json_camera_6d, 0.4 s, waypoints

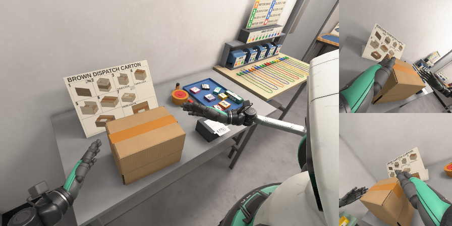R 102 44 699, -81 54 -23, -58 -66 47, 29, tips 56 104 75, 27 143 97, 4 153 102, -17 145 97, -40 122 85. L -178 160 533, 85 -6 53, 45 59 -67, 30, tips 55 -104 74, 27 -144 97, 4 -153 102, -18 -145 97, -39 -123 85. Base. Camera 692, 7 -74 -66
{"right": {"position": [0.102, 0.044, 0.699], "rotation": [-0.107, -0.514, -0.851, -0.578, -0.665, 0.474], "gripper": 0.029, "thumb": [0.056, 0.104, 0.075], "index": [0.027, 0.143, 0.097], "middle": [0.004, 0.153, 0.102], "ring": [-0.017, 0.145, 0.097], "little": [-0.040, 0.122, 0.085]}, "left": {"position": [-0.178, 0.160, 0.533], "rotation": [0.272, -0.806, -0.526, 0.452, 0.589, -0.669], "gripper": 0.030, "thumb": [0.055, -0.104, 0.074], "index": [0.027, -0.144, 0.097], "middle": [0.004, -0.153, 0.102], "ring": [-0.018, -0.145, 0.097], "little": [-0.039, -0.123, 0.085]}, "base": [0.000, 0.000, 0.000]}

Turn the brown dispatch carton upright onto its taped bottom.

{"right": {"position": [0.102, 0.074, 0.692], "rotation": [-0.076, -0.841, -0.536, -0.467, -0.445, 0.764], "gripper": 0.030, "thumb": [0.056, 0.104, 0.075], "index": [0.027, 0.143, 0.097], "middle": [0.004, 0.154, 0.101], "ring": [-0.017, 0.145, 0.097], "little": [-0.040, 0.123, 0.085]}, "left": {"position": [-0.186, 0.170, 0.553], "rotation": [-0.005, -0.868, -0.496, 0.532, 0.418, -0.736], "gripper": 0.029, "thumb": [0.055, -0.103, 0.075], "index": [0.027, -0.144, 0.097], "middle": [0.004, -0.153, 0.102], "ring": [-0.018, -0.145, 0.097], "little": [-0.040, -0.123, 0.085]}, "base": [0.000, 0.000, 0.000]}
